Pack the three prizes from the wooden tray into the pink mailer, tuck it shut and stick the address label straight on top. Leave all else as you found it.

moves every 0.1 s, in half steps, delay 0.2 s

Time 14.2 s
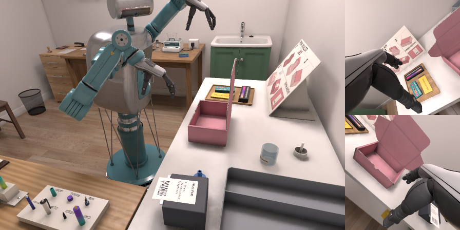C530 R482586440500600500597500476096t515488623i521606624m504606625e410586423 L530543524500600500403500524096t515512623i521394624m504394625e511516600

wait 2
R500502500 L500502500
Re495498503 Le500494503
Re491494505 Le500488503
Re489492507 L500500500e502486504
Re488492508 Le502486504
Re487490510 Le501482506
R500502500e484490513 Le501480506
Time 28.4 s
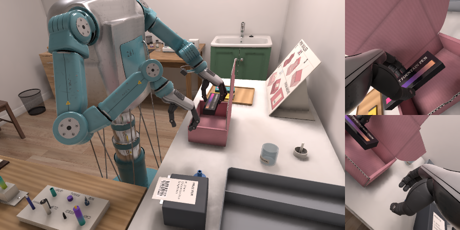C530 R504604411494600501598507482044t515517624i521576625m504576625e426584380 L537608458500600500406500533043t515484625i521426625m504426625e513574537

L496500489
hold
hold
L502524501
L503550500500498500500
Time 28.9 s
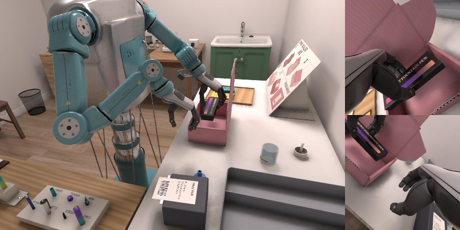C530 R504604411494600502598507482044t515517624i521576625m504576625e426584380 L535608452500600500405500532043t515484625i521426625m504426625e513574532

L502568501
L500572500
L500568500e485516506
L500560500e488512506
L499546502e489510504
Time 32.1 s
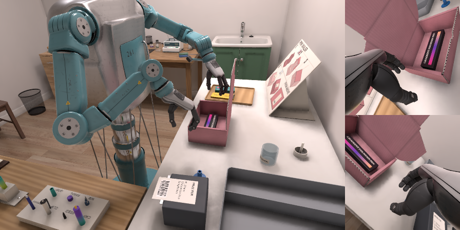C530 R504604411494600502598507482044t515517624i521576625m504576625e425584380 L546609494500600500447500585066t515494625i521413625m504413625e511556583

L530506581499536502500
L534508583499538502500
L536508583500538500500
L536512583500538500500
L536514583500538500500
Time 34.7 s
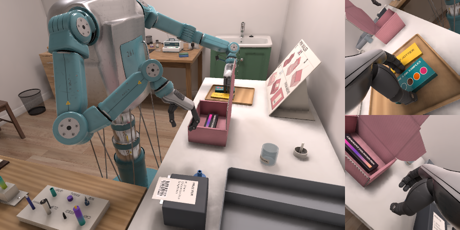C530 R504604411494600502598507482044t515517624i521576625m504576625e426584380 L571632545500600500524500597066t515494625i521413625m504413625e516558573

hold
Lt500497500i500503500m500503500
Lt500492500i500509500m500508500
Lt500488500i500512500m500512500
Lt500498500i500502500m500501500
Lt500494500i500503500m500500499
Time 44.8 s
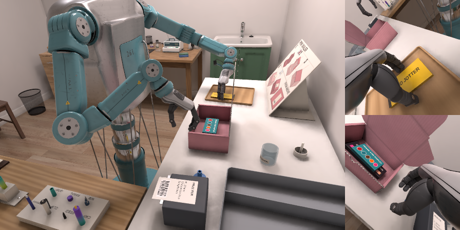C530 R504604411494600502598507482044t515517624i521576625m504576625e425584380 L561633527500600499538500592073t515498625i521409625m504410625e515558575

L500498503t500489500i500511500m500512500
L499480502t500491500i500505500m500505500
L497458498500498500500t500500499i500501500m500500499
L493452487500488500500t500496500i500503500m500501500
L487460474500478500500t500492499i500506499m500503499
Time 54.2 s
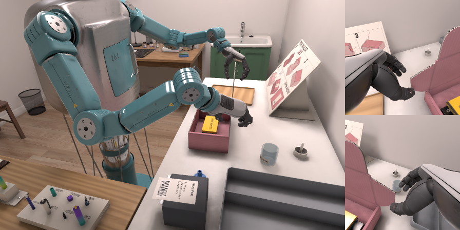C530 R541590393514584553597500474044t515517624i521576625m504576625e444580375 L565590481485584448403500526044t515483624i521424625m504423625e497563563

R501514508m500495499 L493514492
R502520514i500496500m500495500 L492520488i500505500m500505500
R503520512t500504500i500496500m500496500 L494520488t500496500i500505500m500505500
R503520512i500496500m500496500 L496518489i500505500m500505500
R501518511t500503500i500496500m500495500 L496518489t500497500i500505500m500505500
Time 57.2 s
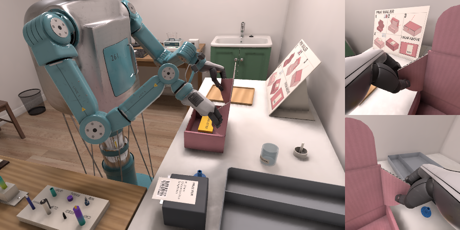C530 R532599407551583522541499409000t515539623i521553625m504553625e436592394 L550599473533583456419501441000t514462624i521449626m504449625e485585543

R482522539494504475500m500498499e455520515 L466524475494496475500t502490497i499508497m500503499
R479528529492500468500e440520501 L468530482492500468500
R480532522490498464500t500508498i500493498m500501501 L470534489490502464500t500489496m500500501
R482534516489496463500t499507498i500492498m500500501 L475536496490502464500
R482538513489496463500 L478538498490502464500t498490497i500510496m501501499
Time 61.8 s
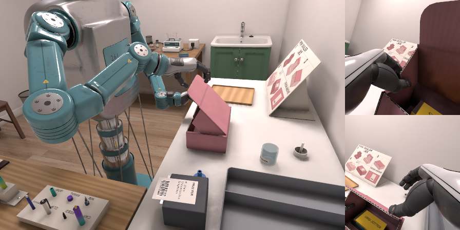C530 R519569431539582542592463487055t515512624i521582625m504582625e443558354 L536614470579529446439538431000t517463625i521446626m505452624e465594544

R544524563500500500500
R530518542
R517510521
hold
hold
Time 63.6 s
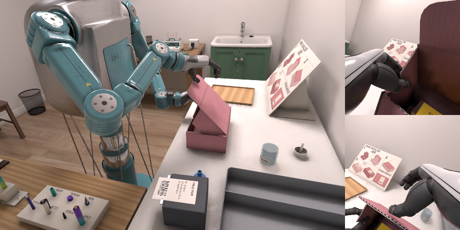C530 R528576449539582542592463487055t515512624i521582625m504582625e454566368 L536614470579530446439538431000t517462624i520446626m505452624e465594544

R487546507493502509500 Li497519492m500506497
R493552505493504512500t499494500
R500552503494504513500t498493500
R510550500493502515500t498493500 Lt496478491i499520491
R516548500492502517500t498493500
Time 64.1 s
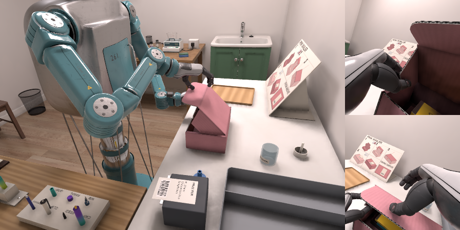C530 R522586450533587536594470486051t516515624i521582625m504582625e453570371 L536614470579529447439538431000t516463624i519447626m505452624e465594544

R521546496491504518500t498493501e522492515
R525540494489504517500t497494501 Li497519492
R529534492488502518500t497497500 L500512497505502504500
R531528494489502520500t498500500i500499500
R529528492491502518500t499509500i500496500m500497500 L500514497
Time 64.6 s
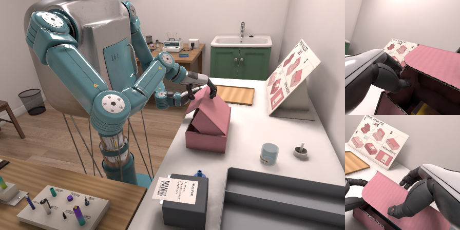C530 R526596450522593530597482486060t516507625i521582625m504582625e457569374 L536614470579529447439538430000t517463625i523446626m505453624e465594544

R523524493493500515500t500510500
R515516494
Lt493478490i495518491
hold
hold
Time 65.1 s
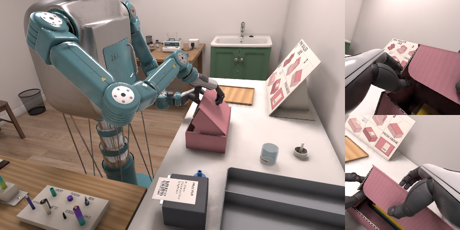C530 R531601448509597523599494486058t516508625i521580625m504582625e463566379 L537614470579530447439538430000t518463625i524447627m505453624e465594544

R501510498m500497500 L498514496t491477490i493518492m500503498
hold
hold
hold
L500510497t495487496i496511496m500502499
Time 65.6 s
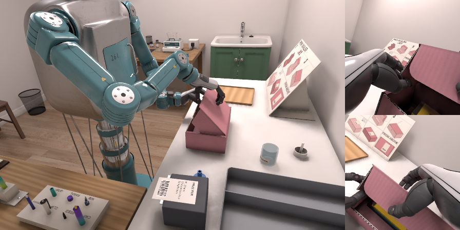C530 R532601448510597523599493486056t516509625i521580625m504582625e463566379 L537614470579530447439537430000t518464624i525447626m505453623e465594544

L500508497t500499500i500501500m500501500
L500504497t500501500i501499500m500499500
L496500499t500502500i501499500m500498500
L481498505t499502499i501498499
Ri500498500 L463496514t499502499i500498499m500497499
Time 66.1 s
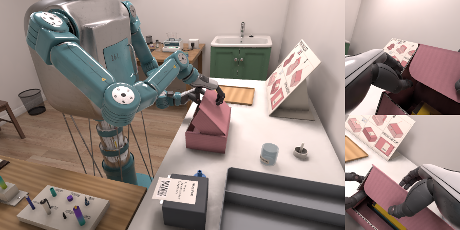C530 R532601448510597523599493486056t516509625i521580625m504582625e463566379 L536614470579531447438538431002t519466625i525445627m505452624e465594545

L461494523499506504500t498507500i500489500m500489501
Rt500505500 L470490528497510508500t498505500i497491498m500488501
Rt500504500m500498500 L488490528494518513500t497502500i497495499m499490502
Ri500499500 L499488527493524518500t498498500i497501499e520464575
Rt500503500m500499500 L506486528493528522500
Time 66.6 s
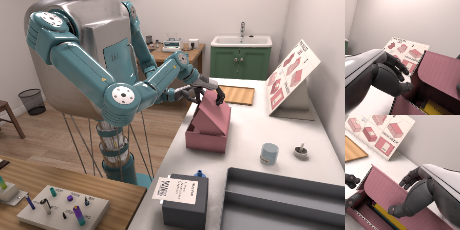C530 R532601448510597523599494486056t516509625i521580625m504581625e463566379 L528612475574534442433534434019t517471624i524435625m505441624e461593553

R500508500 L509486527493528522500i499502500
R494514501498500493500 L509486527491528521500i499501500m500499500
R488522503495500483500t500505500m500498500 L509486527491528521500
R481530505492500475500t500506500i500498500m500497500 L511486524493528522500
R479538507489500468500 L513484523494528521500e512444553
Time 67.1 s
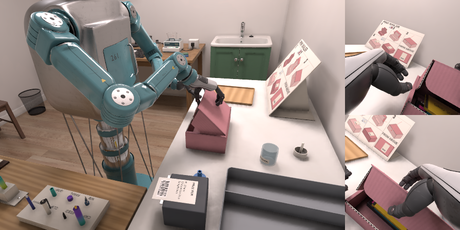C530 R531603448514597522598489486057t516509625i521580625m504582625e462567379 L529609481550541424414515452017t516469624i521437625m504437625e466581572

R479542507489500463500 L513484518498528512500e502454542
R481542505489500466500m499498500 L513488516506530502500e501462531
R486536504492500475500 L514488511512530494500e504468524
R490530503496502489500 L513488510516528487500e505472519
R496516502501504511500 L514488508515528484500
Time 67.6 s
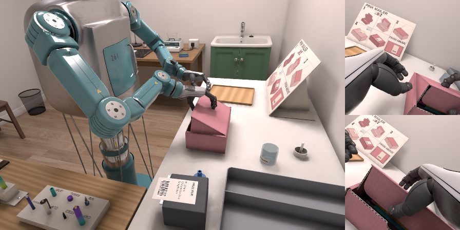C530 R527610449542590513591460488057t516510625i521580625m504582625e453576379 L531605486523545414403505476017t516469624i521437625m504437625e469568585

R502506501505504529500m500497500e523484506 L515490507517528485500
R504502501502504540500t500504500 L515490507517528485500
R506504499498504542500t499505500 L513490506516526487500
R504508501495504542500 L510492503510520490500
R507510501492502542500t500508500i500499500 L508496503508512493500
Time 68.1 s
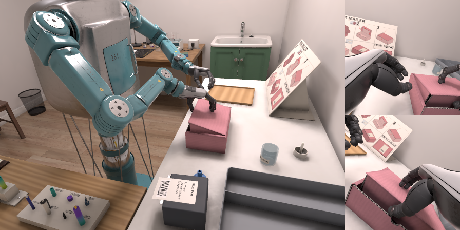C530 R526612450524596511596478485058t516508625i521578625m504584625e457574382 L534602488507557418402521506017t516469624i521437625m504437625e474558589

R507516501491502544500t500510499i500498500m500495500 L504498501
R507520501492500542500t500513499m500494500 L503500500501502498500
R506518499493500535500i500498500
R503512500496500525500t499498500i500505500m500500501
R499510502499500514500i500507500m500502501e513490510
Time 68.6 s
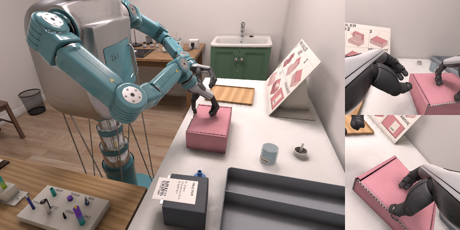C530 R527615450491600503598509485046t516517624i521576625m504580625e466569390 L535602488504559420404524513017t516469624i521437625m504437625e476556589

R497512500i500507500m500503501
Ri500507500m500503501 L503502500
Ri500508501
R502500501500500500500i500509501
hold
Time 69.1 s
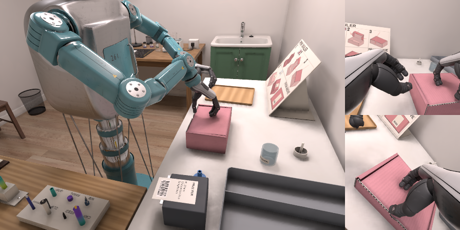C530 R526614450486599503598514485052t515512624i521578625m504581625e468567391 L534602488504559420404524513017t516469624i521437625m504437625e476557589

Ri500507500m500502501
R501504498m500500501
Rm500499500 L500500500
Rt500502500 Lt499499500m500501500
R500488497t500507500i500494500m500493499 L503500500501502498500t499495500i500504500m500505500
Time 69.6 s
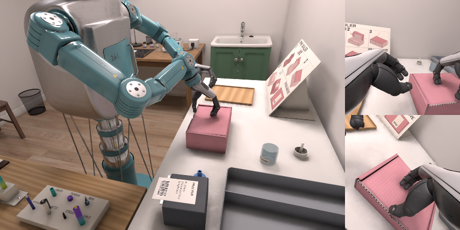C530 R527614451487599503598514485057t515512624i521585625m504582626e468567392 L535602488504559420404524513017t516469624i521437625m504437625e476557589

R497466490t500512500i500488500m500488500 L504498498505508497500
R492456468497502495500t500511500m500488500 L507494498509516492500t500495500i500504500m500505500
R481464437492504484500t500503500i500489500m500495500 L511492496512522489500t500495500i500505500m500505500
R473478412489504478500t500502500i500495500m500497500 L514490496516526487500t500496500m500505500
R469488401487504477500t500499500i500499500e451494414 L515490494517528485500t500496500i500505500m500505500
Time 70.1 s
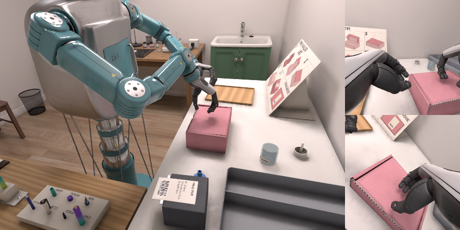C530 R525607443492600500598508483033t515523624i521572625m504570626e466566385 L536601488499564423407528524006t515463624i521442625m504443625e479554589

R469492398487504477500t500507499i500497499m500496499e443490414 L517490495518530484500t500495500i500505500m500505500
R469492398487504477500t500502500i500498500m500499500e437488419 L517490495518530484500i500505500
R467492400487504477500t500505499i500496499m500498499e429486425 L515488497517530485500t500495498i500503499m500502499
R465492400487506477500t500499500i500500501m500501500e424482429 L514490496517530485500t501487496i499508497m500504498
R459494401487506477500i500501500e417478434 L515490494518530484500t501489496i499507497
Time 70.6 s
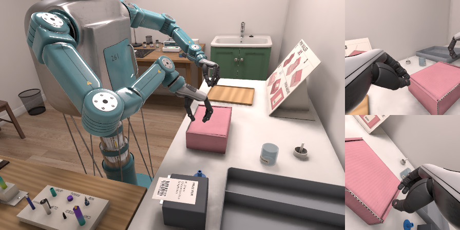C530 R517604416513598489597485480027t515526624i521568625m504568625e450563363 L540599487490576435422535552000t515458625i521448626m504449625e489543586

R454494404486504476500 L515490494518530484500t501496499i500502499m500501500
R447492406484504475500 L515490494518530484500t501497499
R440494411486506473500 L512490494518530487500
R432494418484506472500 L514490496518528487500
R426494423484506472500 L514490496518528484500t500497499
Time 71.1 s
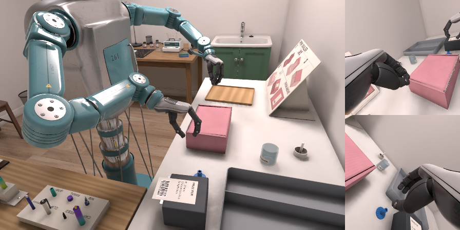C530 R505601390534591476589460479028t515525624i521569625m504568625e425557347 L543596486486587452445534577000t515457624i522447625m504450625e497536580

R422494425484506472500 L513490493518530484500
R419494428484506472500 L513490493517530485500
R420494431486506473500 L513490493517530485500
R423494433486506473500 L512490494518530484500
R438496446487504477500 L512492494517526485500
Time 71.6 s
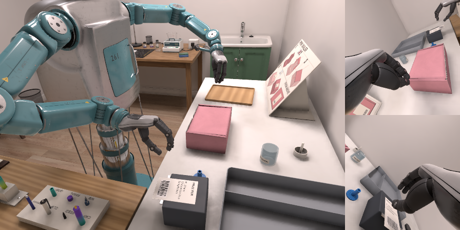C530 R485599370554575462575436482028t515525624i521569625m504568625e401544341 L547594485488595470473526593000t515457624i522447625m504450625e504531573

R459498465492502484500 L509494495514522488500t501496499i499503499
R479498481496502492500 L508496496509516492500
R493500492 L504498498507510495500
L503498500i500503499
L500498500501502498500
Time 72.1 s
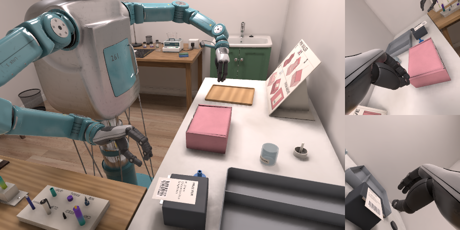C530 R475598362562565456566426484028t515525624i521569625m504568625e396538341 L549593485494598482492517598000t515457624i521447625m504450625e508529567

Lt500497498
hold
Lt500497499
hold
hold
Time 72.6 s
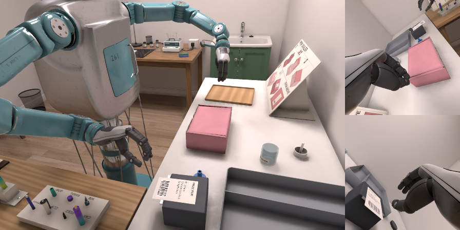C530 R475598362562565456566427484028t515525624i521569625m504568625e396538341 L549593485494598483493517598000t515457624i521447625m504450625e508528567

R498500499
Lt501496499
hold
R499500502
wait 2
R501526498498500496500
R505556497496498489500e524550509
R508578496495498483500
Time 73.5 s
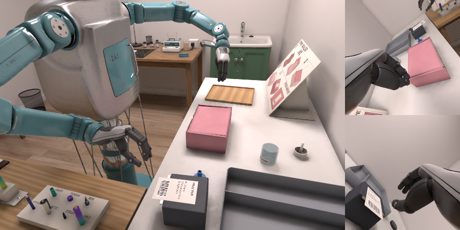C530 R475599361563564456565426485028t515525624i521569625m504568625e396540341 L549593485494598483493517598000t515457624i521447625m504450625e508528567

R512584494497498482500
R515568491497498488500
R518538487
R522518485501500498500 L500500500
R525510482 Li500502499
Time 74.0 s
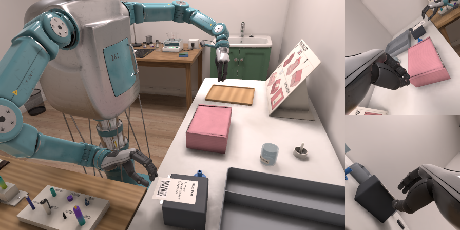C530 R479616359571554455556418488028t515525624i521569625m504568625e403556345 L549593485494598483493517598000t515457624i521447625m504450625e508528567

R526504480
R524502483
R513502490
hold
hold
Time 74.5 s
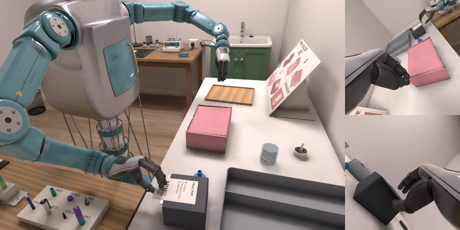C530 R485618355571555455556418488028t515525624i521569625m504568625e405557346 L549593485494598483493517598000t515457624i522447625m504450625e508528567

hold
R500500500t500504500i500496500m500496500
hold
R500502500i500496500m500496500
Rt500503500i500496500m500496500
Rt500503500i500496500m500496500
Ri500496500m500496500
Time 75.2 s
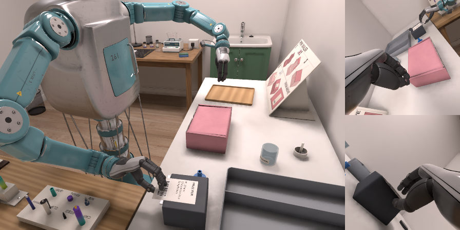C530 R485618355571555455556418488020t515529624i521565625m504564625e405557346 L549593485494598483493517598000t515457624i522447625m504450625e508528567

Rt500503500i500496500m500495500
Rt500503500i500496500m500496500
Rt500503500i500495500m500495500
Rt500503500i500495500m500495500 Li499503499
Rt500503500i500499500m500495500
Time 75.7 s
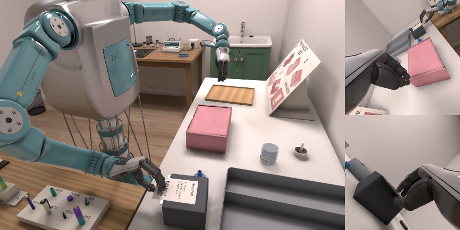C530 R485618355571555455556418488011t515533624i521559625m504558625e405557346 L549593485494598483493517598000t515457624i522447625m504450625e508528567

Rt500503500i500501499m500495500
Rt499503501i500501500m500500499
Rt500504500m500500499
Rt500506500m500500499
Rt500507500
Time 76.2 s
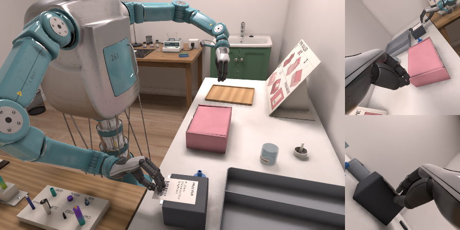C530 R485618355571555455556418488005t515536625i521558625m504554626e405557346 L549593485494598483493517598000t515457624i521447625m504450625e508528567

Rt500505498i500496498m500498499
R504500498t501508497i500493498m500496499
Rt501508496m500495498
Rt501508497i499494498
Rt501509497i499494498
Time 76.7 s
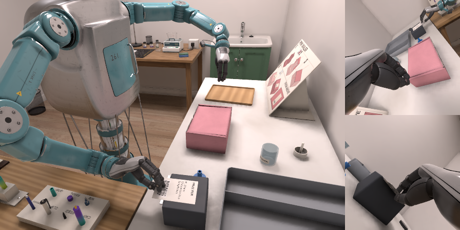C530 R485618355571554455555418488001t515539624i521556625m504555625e405557346 L549593485494598483493517598000t515457624i521447625m504450625e508528567

hold
Rm501496498
hold
hold
hold
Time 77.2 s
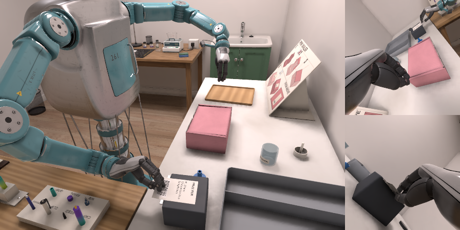C530 R485618355571554455555417488000t515541624i521556625m504554625e405557346 L549593485494598483493517598000t515457624i521447625m504450625e508528567

R501502498 Lt500497498i500502499
hold
R500494500 L500502497
R498482503 L501502496t500497499
R495468509 L502502491500502500500
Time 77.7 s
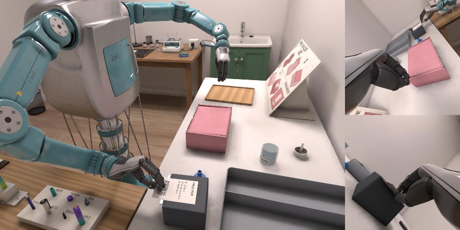C530 R485618355571554455555418488000t515541624i521556625m504554625e405556345 L549593485494598483493517598000t515457624i521447625m504450625e508528567

R493452518i500495498m500495498 L502502491
R496438525t501504499m500496499 L503504490501502498500
R499428533t501503499i500497499m500497499 L504506488502504497500
R505426542 L504508485
R510432554t500505498i500497499 L504508483503504500500
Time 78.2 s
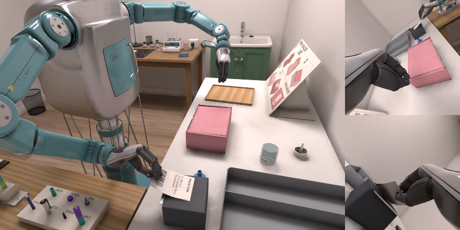C530 R484606359571555455556418487000t515542624i521554625m504552625e402549343 L550593483495598483495516599000t515457624i521447625m504450625e509529564

R522448569498502499500e526524506 L505508481504504498500i500503499
R537468586498504499500t500504499e550558517 L505508478502504497500t501496499
R546486596 L506508477502504497500
R548496600500504500500 L506508477502504497500
R549498598501504498500 L506508477502506497500
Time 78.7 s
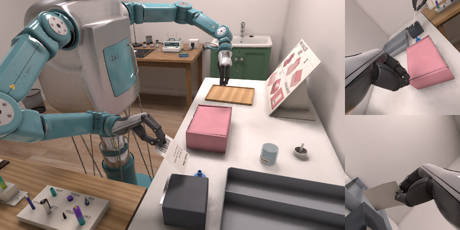C530 R490592377570555454556418487000t516542624i521554625m504552625e410558346 L551596478496599486499514599000t515457624i522448625m504450625e512530558

R552500598501504498500e576580571 L506510477502506497500
R554502596500504500500 L505510478502504497500
R554502596e559570590 L505508481502504497500
R554502596500502500500t501506498 L507506482502504497500
R555504595i500496498m500497498 L504506483501504498500
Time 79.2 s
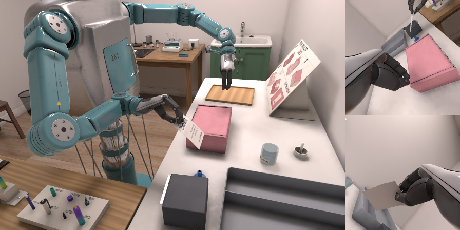C530 R503592403568554451555418484000t515542624i521554625m504552625e429580366 L553598472498599489504511599000t515457624i522447625m504450625e514531552

R559504593500500500500t501507497e544542602 L504506485501504498500
R560504591500502500500i499495498m500496498 L503506487
R559506590 L503504487501502498500
R558506587 L503504490501502498500
R551504574 L502504491
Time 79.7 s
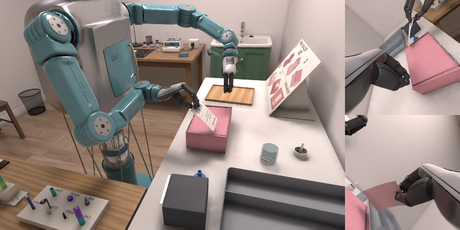C530 R517593425567554449554418483000t516542623i521554624m504552624e439589388 L554600468499599490507510599000t515457624i522447625m504450625e515532548

R536502551 L501502496501500498500
R519502531 L500500497
R508502512500500500500 L500500497
Rt500504499i500497499m500498499
hold
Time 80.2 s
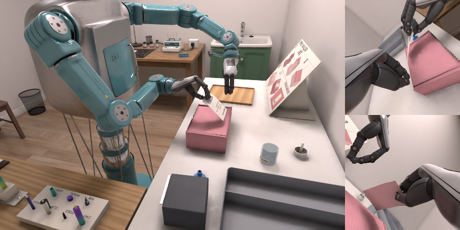C530 R528594442567554449554418483000t516542623i520554624m504552624e448589406 L554600466500600491508509599000t515457624i522447625m504450625e516532545

hold
R502508501493496502500
R504516501485494506500e507494491
R506520499481494508500
R506520499482494506500
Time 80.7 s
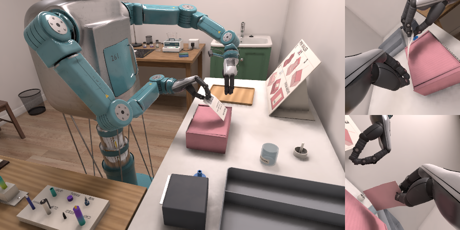C530 R529595442567554448555418485000t515541624i521554625m504552624e448589406 L554600466500600491508509599000t515457624i522447625m504450625e516532545

R503518500486496504500
R502516501
R499514502500500503500
R494516501503500505500 L500500497
R488520503506500512500 L493504477500502500500
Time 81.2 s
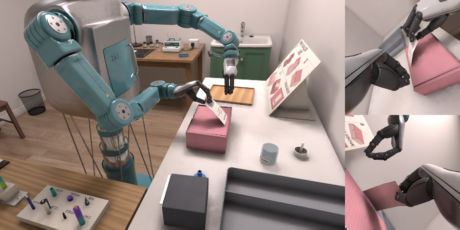C530 R530600442566550444559419498000t515541624i521554625m504552624e448589405 L554600466500600491508509599000t515457624i522447625m504450625e516532545

R483526505506500518500 L486512450t500497499i499502500
R483530505505500522500 L479518424
R485532506505500522500 L475522406
R489532504507500521500 L472524401500502500500
R493530502508500519500 L473526409
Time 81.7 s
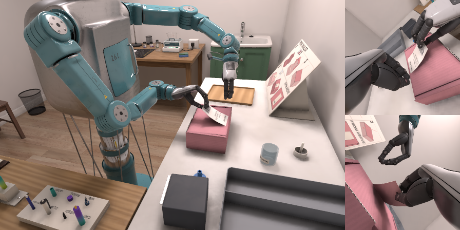C530 R526607443558561447570429495000t515541624i521554625m504552624e445590406 L551603454499600491509509599000t515457624i521447626m504450625e517534534

R494526501506500518500 L477532438
R496522502504500514500 L485540470
L492538491t501496499i500503499
R499504502 L493532499
L490524503
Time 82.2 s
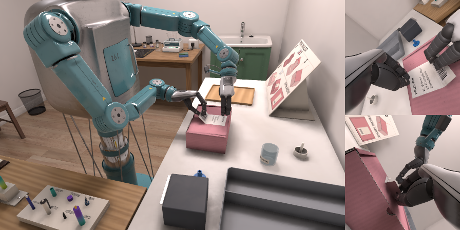C530 R524614444549571450579440491000t515541624i521554625m504552624e444591406 L545611437499600491510509599000t515457624i521447626m504450625e516539521

L485518506
L476512511t501495499i499504499m500502499
L468512511t502491497i499507497m500503498
L478516508t502491497m500504498
L491520505
